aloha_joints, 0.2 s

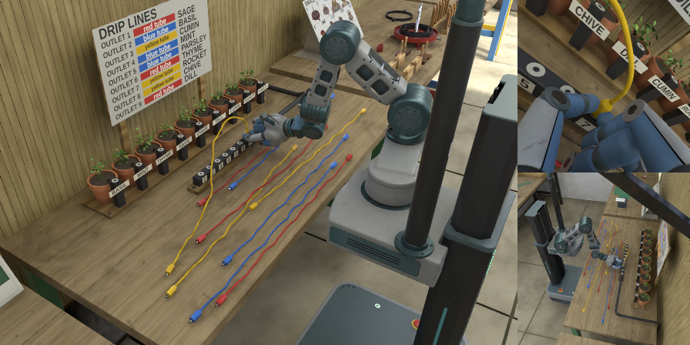R joints 79 -93 44 131 23 -58 120, 596 -119 59, 91 2 -41, -1 -100 -8, 3, tips 0 -20 158, -18 0 123, 0 2 150, 22 0 95. Torso joints 548. Base. Camera -228 1054 916, 46 -68 -58, -83 -55 -1
[1.372, -1.625, 0.766, 2.288, 0.403, -1.009, 2.097, 0.02, 0.000, -0.020, 0.158, -0.018, 0.000, 0.123, 0.000, 0.002, 0.150, 0.022, 0.000, 0.095, 0.548, 0.000, 0.000, 0.000]

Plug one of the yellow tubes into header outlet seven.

[1.313, -1.524, 0.717, 2.316, 0.287, -0.952, 1.987, 0.00, 0.000, -0.005, 0.150, -0.024, 0.000, 0.114, 0.000, -0.013, 0.138, 0.024, 0.000, 0.098, 0.548, 0.000, 0.000, 0.000]
